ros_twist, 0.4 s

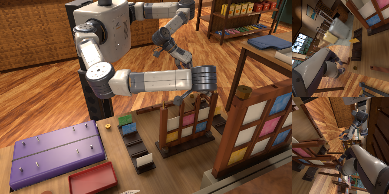R 628 -265 258, 43 46 -78, -65 76 9, 3, tips 16 34 124, 16 59 126, 7 45 65, -10 42 57, -22 41 52. L 489 -14 182, 14 24 -96, -98 15 -11, 3, tips 15 -34 124, 16 -60 125, 7 -44 74, -10 -40 66, -21 -39 59. Base. Camera 663 -941 719, -32 73 -60, 93 38 -3

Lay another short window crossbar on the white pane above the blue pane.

right_twist: {linear: {x: -0.003, y: -0.003, z: -0.016}, angular: {x: 0.00, y: 0.00, z: 0.00}}
right_gripper: {position: 0.000}
right_thumb: {thumb_x: 0.000, thumb_y: 0.000, thumb_z: 0.000}
right_index: {index_x: 0.000, index_y: 0.000, index_z: 0.000}
right_middle: {middle_x: 0.000, middle_y: 0.000, middle_z: 0.000}
right_ring: {ring_x: 0.000, ring_y: 0.000, ring_z: 0.000}
right_little: {little_x: 0.000, little_y: 0.000, little_z: 0.000}
left_twist: {linear: {x: 0.000, y: 0.000, z: 0.000}, angular: {x: 0.00, y: 0.00, z: 0.00}}
left_gripper: {position: 0.003}
left_thumb: {thumb_x: 0.000, thumb_y: 0.000, thumb_z: 0.000}
left_index: {index_x: 0.000, index_y: 0.000, index_z: 0.000}
left_middle: {middle_x: 0.000, middle_y: 0.000, middle_z: 0.000}
left_ring: {ring_x: 0.000, ring_y: 0.000, ring_z: 0.000}
left_little: {little_x: 0.000, little_y: 0.000, little_z: 0.000}
cmd_vel: {linear: {x: 0.000, y: 0.000}, angular: {z: 0.000}}
